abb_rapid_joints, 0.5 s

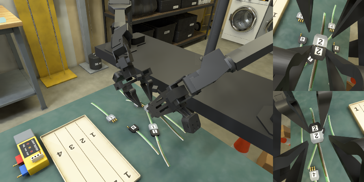R joints 50 41 66 35 44 124, 407 66 100, 3 65 -76, 100 -5 -1, 48. L joints 34 23 98 41 48 96, 406 115 89, -4 -56 -83, -100 6 1, 31. Camera 790 403 518, -57 -57 -59, -71 70 2
T_ROB_R: MoveAbsJ [49.8,41.4,66.0,34.6,44.4,123.9], vmax, fine, tool0;
T_ROB_R: g_MoveTo 47.9;
T_ROB_L: MoveAbsJ [34.3,22.9,98.1,40.6,48.0,96.1], vmax, fine, tool0;
T_ROB_L: g_MoveTo 31.3;

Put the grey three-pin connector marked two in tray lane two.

T_ROB_R: MoveAbsJ [50.9,44.9,62.8,34.6,43.3,124.5], vmax, fine, tool0;
T_ROB_R: g_MoveTo 21.3;
T_ROB_L: MoveAbsJ [34.2,22.9,98.1,40.5,48.0,96.2], vmax, fine, tool0;
T_ROB_L: g_MoveTo 21.3;
